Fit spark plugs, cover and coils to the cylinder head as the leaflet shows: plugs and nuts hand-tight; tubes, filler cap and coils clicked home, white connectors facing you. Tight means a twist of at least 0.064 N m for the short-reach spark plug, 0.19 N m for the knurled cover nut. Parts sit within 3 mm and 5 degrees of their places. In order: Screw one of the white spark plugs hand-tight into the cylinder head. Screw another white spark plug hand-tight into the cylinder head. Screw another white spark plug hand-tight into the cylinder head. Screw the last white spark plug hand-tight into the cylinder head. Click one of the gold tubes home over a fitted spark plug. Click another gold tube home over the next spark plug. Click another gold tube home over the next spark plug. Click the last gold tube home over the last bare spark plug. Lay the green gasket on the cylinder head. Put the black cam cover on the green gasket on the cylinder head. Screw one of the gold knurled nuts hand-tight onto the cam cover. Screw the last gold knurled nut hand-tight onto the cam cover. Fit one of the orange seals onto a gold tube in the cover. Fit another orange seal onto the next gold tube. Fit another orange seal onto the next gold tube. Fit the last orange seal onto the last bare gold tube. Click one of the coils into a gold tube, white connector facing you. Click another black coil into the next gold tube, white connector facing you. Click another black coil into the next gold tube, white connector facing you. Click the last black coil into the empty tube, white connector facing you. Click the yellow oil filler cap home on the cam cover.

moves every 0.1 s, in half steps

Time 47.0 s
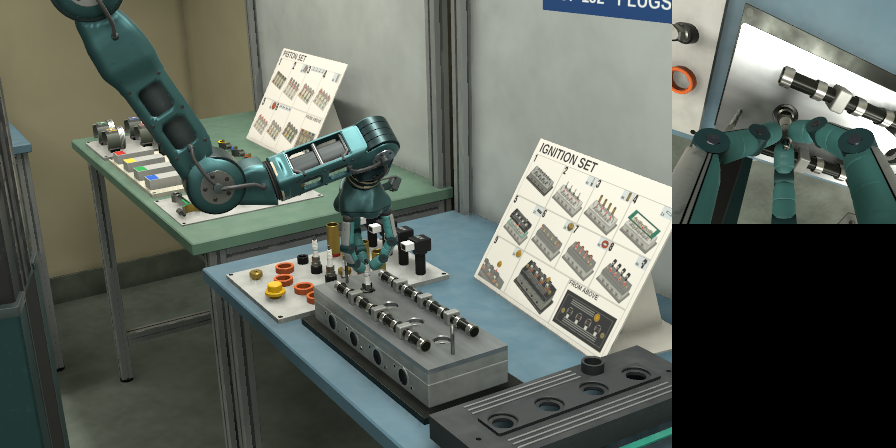C519 R504649636500600500541500409011t500488651i512507651m487508652e447599602

R503498500501488501500t500504498i493496496m509495495
R501500499499552501500t500511495i487492492m515491491
R501500499499598499500t500509495i488493493m515491491
R500500500499622499500t500506497i492495496m513493493
R497500500500626500500t500507496i490495494m514492491
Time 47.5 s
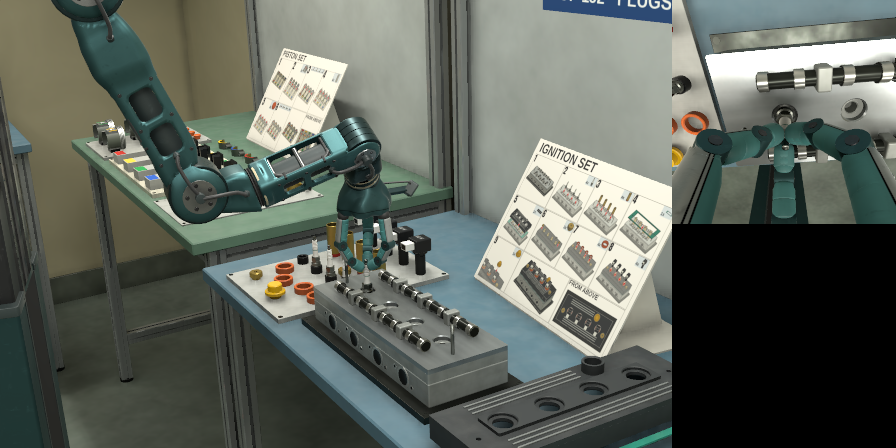C519 R505649636499600499476499403005t500491650i509505650m489507651e440601600

R497500500501624499500
R499500501500614497500t500505497i492495495m510494494
R497498503500570497500t500502499i497498498m503498498
R497498503501514499500t500499500i501500500m499500500
R497502500500450500500
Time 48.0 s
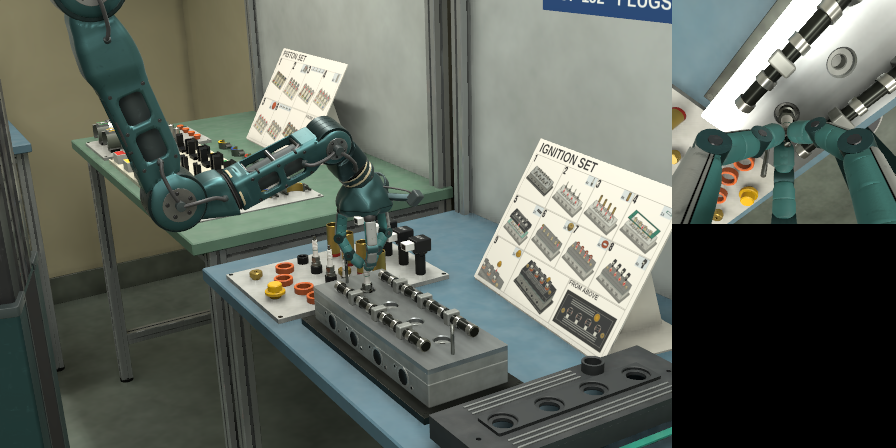C519 R505649636500600501427500432007t500491650i511506650m489506651e431604600

R499504499497402500500
R500502500499378501500
R501502501500374500500
R501500501501376501500
R501500501501386501500t500497501i502501501
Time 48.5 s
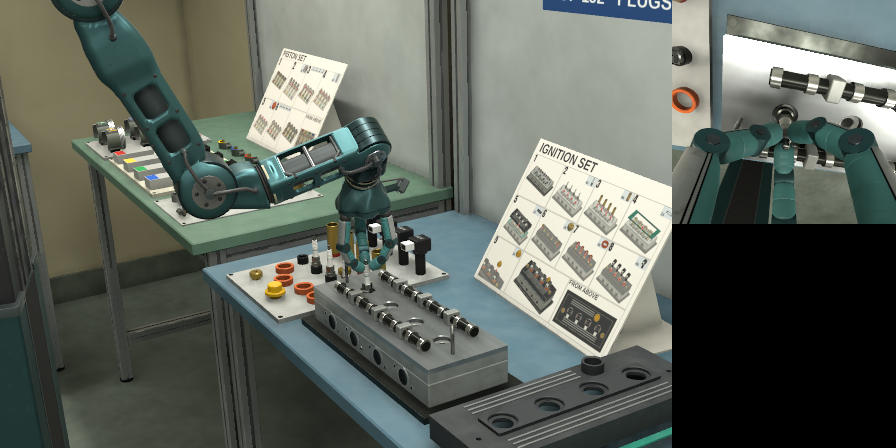C519 R504649636500600500525500403009t500490650i511506650m487507651e444600601

R501498501501430501500t500502499i496498498m506496497
R503498500500488500500t500507497i490494495m512493493
R501498499499552499500t500509496i488493493m515492492
R501500499499598499500
R500500500500620500500t500506497i492495495m513493493
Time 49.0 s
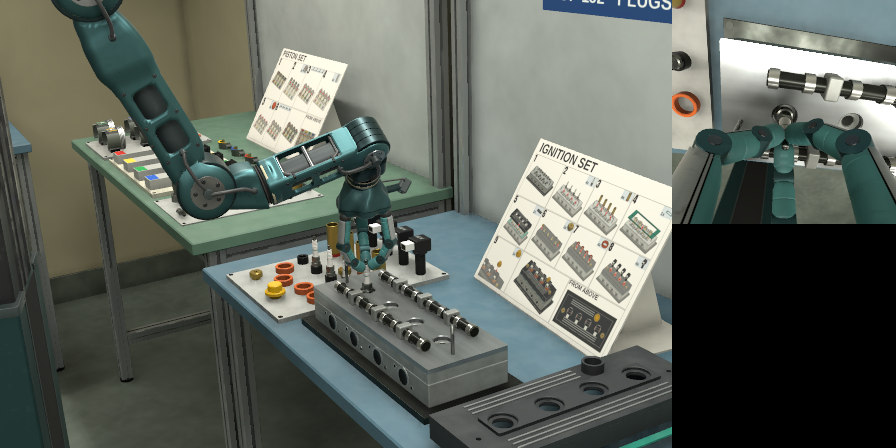C519 R505649636500600499499499400005t500491650i509505649m489507651e443600601

R500500500500626500500t500507497i490495495m514492492
R497500500500626500500
R499500501501616499500i490494494
R499500501500574497500t500507496
R497500503500530497500i489494493
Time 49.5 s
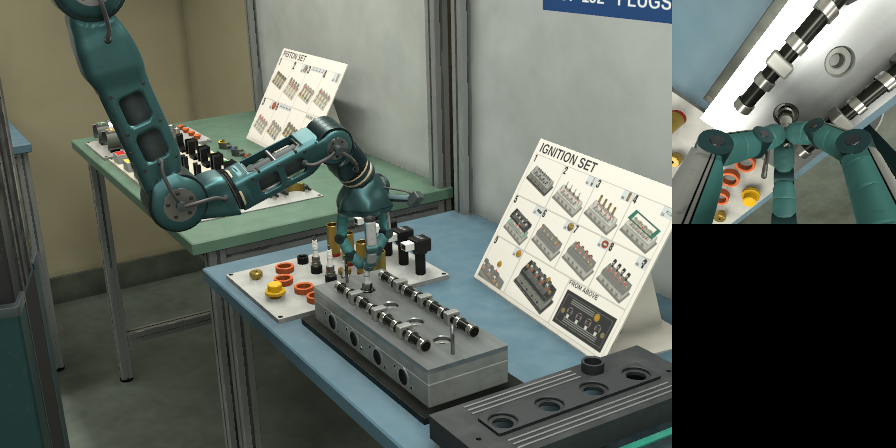C519 R505649636500600500422500438003t500493649i509505650m490506650e431604600

Rt500505497m511493493
Rt500501499i492496495m506497496
R499502501499498501500i494497497m504498498
R499502501499494501500t500501500i498499499m502499499
R499502501499482501500t500501500i501500500m501500500
